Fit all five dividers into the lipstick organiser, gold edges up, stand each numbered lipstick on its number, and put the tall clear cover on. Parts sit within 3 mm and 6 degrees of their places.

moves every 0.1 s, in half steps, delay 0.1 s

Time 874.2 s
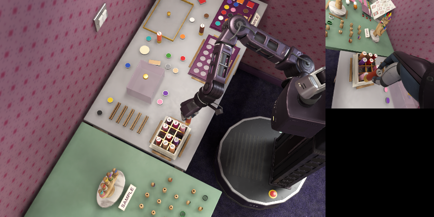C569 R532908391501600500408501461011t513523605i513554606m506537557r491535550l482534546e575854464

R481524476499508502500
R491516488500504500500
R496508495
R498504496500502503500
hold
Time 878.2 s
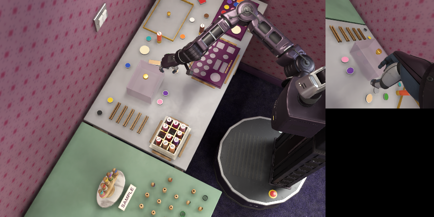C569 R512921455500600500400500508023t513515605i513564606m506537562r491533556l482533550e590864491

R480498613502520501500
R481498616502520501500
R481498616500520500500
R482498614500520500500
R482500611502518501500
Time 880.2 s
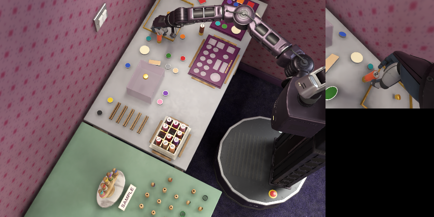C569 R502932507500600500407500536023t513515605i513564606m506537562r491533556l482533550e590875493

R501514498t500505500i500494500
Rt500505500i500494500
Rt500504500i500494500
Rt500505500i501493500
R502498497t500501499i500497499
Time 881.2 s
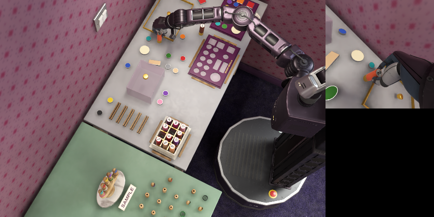C569 R502933507501600500407500537010t513522605i514553605m506537559r492534553l482533548e590877493

R502400487500498500500t500506498r500500498l500500498
R504398465500494500500t501506499i501494499m500500497r500500498l500500498
R503416432500488500500t501505499i501495499e508448499
R504440405500484500500r500501499l500501499
R504462388500482500500
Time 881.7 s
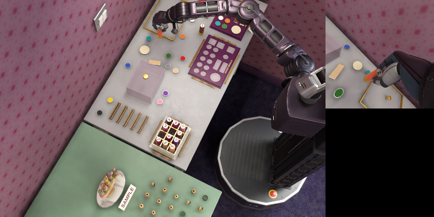C569 R502911498500600500405500532011t513522604i513553606m506537556r492533551l482533546e592866493

R503482382500482500500
R504492381500482500500m500500501r500501500
R503496380500480500500i500496499
R504498378500480500500
R504498378498480499500t500504499l500500501
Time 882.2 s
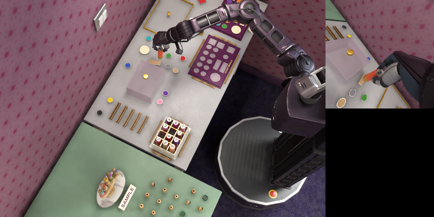C569 R503907469500600501401500516011t513522604i513554606m506537557r492535550l482534545e590860490

R504498381498482499500e473484462
R503498382500482500500
R504500381500480500500t500505499
R504498381500480500500
R504500381500480500500
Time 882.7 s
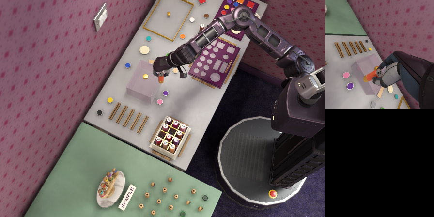C569 R504907438500600501400500499011t513522604i513554606m506537557r492535550l482534546e583857480

R504498381499482502500
R504498381499482502500
R504498378500480500500
R504500378498480499500
R504502381498480499500
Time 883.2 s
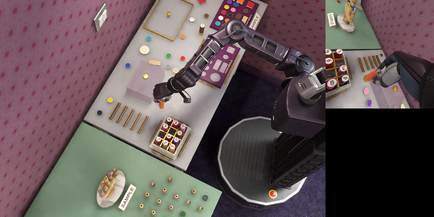C569 R505907408500600501402500482011t513522604i513554606m506537557r492535550l482534546e574856464

R505506384500482500500e477504420
R505512404499486502500e482506431
R502522437499490502500
R502524471
R502518487500498500500
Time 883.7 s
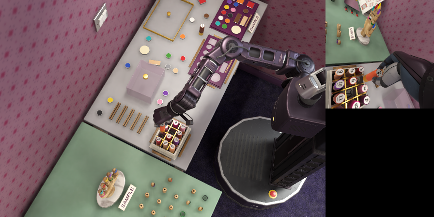C569 R506911385500600500405500470011t513522604i513554606m506537557r492535550l482534546e569858447

R502508494
R502504497
R502502497
hold
hold
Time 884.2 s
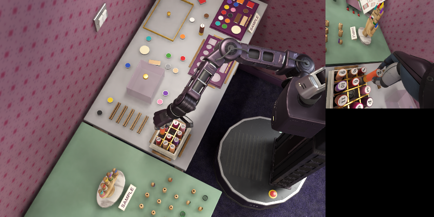C569 R506913384500600500405500469011t513522604i513554606m506537557r492535550l482534546e568860445

hold
R500520500
R500544500502498501500
R500566500
R501570498
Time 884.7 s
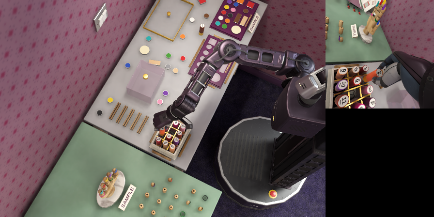C569 R506919384500600501405500469011t513522604i513554606m506537557r492535550l482534546e568862445

R503564500
R503550500
R503532500
R501520498t500503499
Rt500501500i500499500
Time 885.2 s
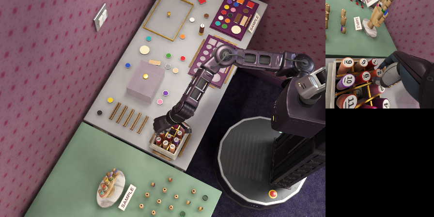C569 R506932384500600501405500469011t513522604i513554606m506537557r492535550l482534546e566870445

Rt500499500i500501500
Rt500497500i500503500
Rt500495500i500505500
Rt500496500
Rt500499500i500504500m500500502r500500502l500500501
Rt500501500m500500504r500499503l500499502
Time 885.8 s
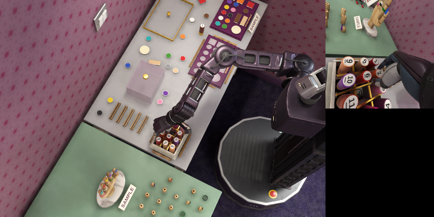C569 R506933384500600501405500469018t513517604i513558606m506537557r492535550l482534546e566871444

R503482500m499500504r500498503l501499502
R503458502m499500503r500499503l501499502
R510444523500504500500t500497500i500503499
R524446555500508500500m500500501l500500501
R532464587500512500500i500503500m500500501l500500501
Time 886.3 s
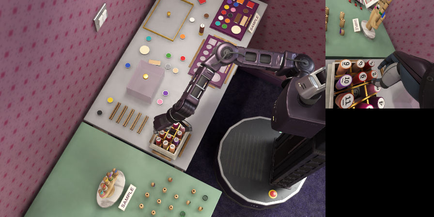C569 R506926386500600501405500470019t513518604i513561606m505537561r492533555l482533549e567867447

R538482603500512500500
R540496607498514499500
R541498606500514500500
R539500604500514500500e550486587
R539500604501514498500
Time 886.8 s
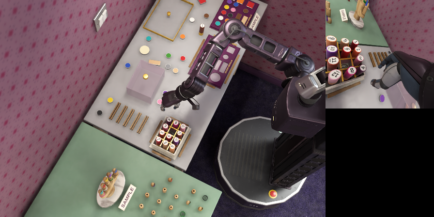C569 R515921411499600500402499481023t513515604i513564605m505537562r492534555l482533550e575861470

R539500604501514498500
R539498604501514498500
R539498604500514500500
R539500604500514500500
R541500606501514498500
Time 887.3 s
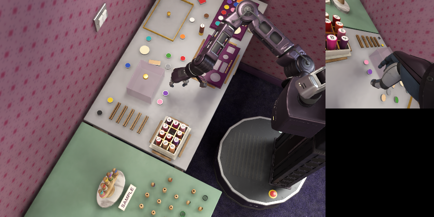C569 R524921438499600500400499493023t513515604i513564606m505537562r492534555l482533550e591860491

R539498604501512498500e576504555
R539500604501514498500e580504550
R539500604500514500500
R539500604500514500500
R539498604500514500500
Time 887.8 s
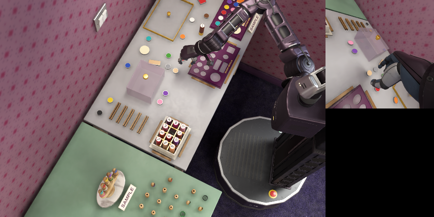C569 R534922466500600500400500505023t513515604i513564606m505537562r492534555l482533550e611862505

R539498604503514500500
R538498603503514500500
R538498603501514498500
R538500606500514500500
R538500606500514500500e558520509
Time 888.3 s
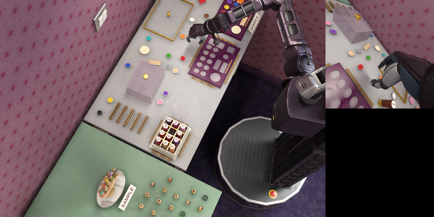C569 R544921493500600500401500517023t513515604i513564606m505537562r492534555l482533550e630869512

R536500602500514500500e554514505
R531504586501512498500
R522514557503508500500
R512516531
R505512514500502500500
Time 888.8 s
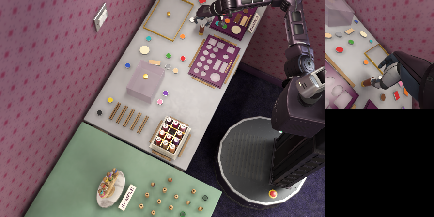C569 R552923517500600500404500527023t513515604i513564606m505537562r492534555l482533550e642873514

R502506507
hold
hold
R501500498
hold
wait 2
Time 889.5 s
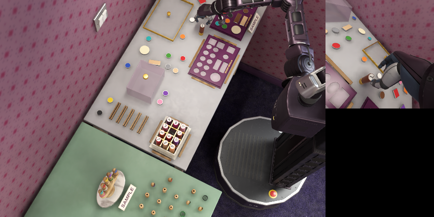C569 R553925519500600500404500528023t513515604i513564606m505537562r492534555l482533550e642874514

R504516498
R507534498
R507544498
R502538497t500505500i500495500
R500526497
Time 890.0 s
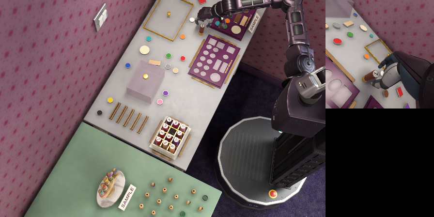C569 R554932519500600500404500528023t513515604i513564606m505537562r492534555l482533550e643875514

R500514497t500505500i500494500
R500506497t500504500i500494500
Rt500504500i500494500
Ri500494500
Rt500504500i500494500
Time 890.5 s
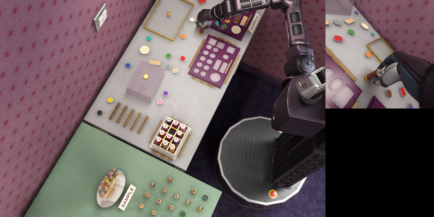C569 R554935519500600500404500528012t513522604i513556606m505537562r492534555l482533550e642875514

Rt500502500i500496499
R501484498t500507498i501492497m500500498r500500499l500501499
R501456498t500509498i501492497m500500497r500500497l501500498
R499424494i501492498
R497400488t501508498i501493498m500500497l501500498
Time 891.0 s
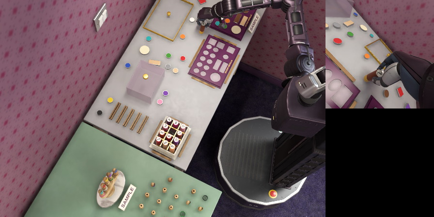C569 R554929519500600500404500528010t512522605i513553605m505537560r492534553l482533548e643875514

R489400464501496498500t501507499i501494499r500500498l500500498
R480418433501492498500m500500497
R472442407500490500500t501506499r500501498l500501499
R469464392500488500500l500501499
R468482386500488500500
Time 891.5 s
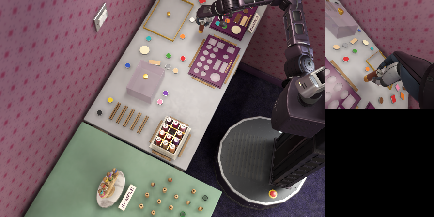C569 R550909505500600500403500523011t513522605i513554606m505537556r492534551l482533546e639870514

R469494384500486500500i501494498
R469498384500486500500e435470484
R466500385500486500500m500500501e431462478
R466500385500488500500
R469500384500488500500
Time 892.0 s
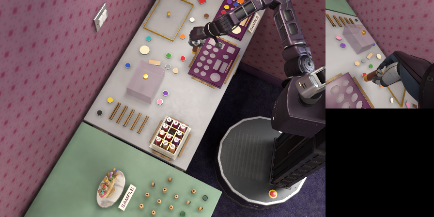C569 R542908476500600501401500511010t513522605i513554605m505537557r492534550l482534545e624862510

R468500383499486502500
R469500384497486500500
R468500383498488499500
R468498383500488500500e418476439
R469500384500486500500e425476434
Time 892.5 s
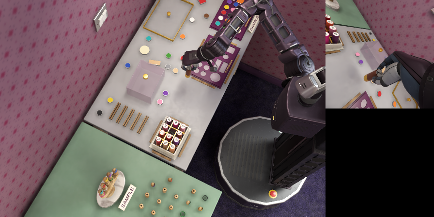C569 R534908446501600500400501501010t513522605i513554605m505537557r492534550l482534545e603856499

R469498384499486502500
R469500384499488502500
R469498384499488502500
R469500384500486500500
R469500384500486500500
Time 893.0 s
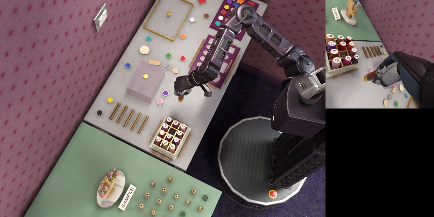C569 R525908417500600500401500489010t513522605i513554605m505537557r492534550l482534545e584852480

R468502386500486500500
R470502387499488502500
R475510406499490502500
R486520439
R493522470499496502500
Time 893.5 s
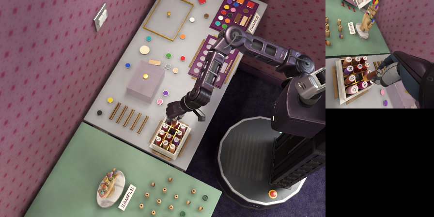C569 R518910390501600501402501479010t513522605i513554605m505537557r492534550l482534545e572855457

R497516488
R499508494
R501504496
hold
hold
